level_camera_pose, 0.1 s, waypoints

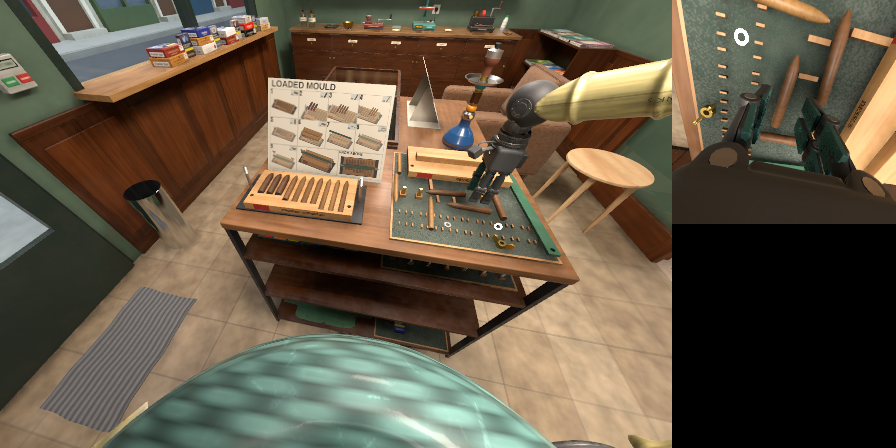R 407 410 494, 0 100 0, 27 0 96, 42. Camera 493, 0 74 67, 100 0 0
R602603373500600500527500596042

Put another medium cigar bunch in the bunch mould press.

R602604374501600500527500596027
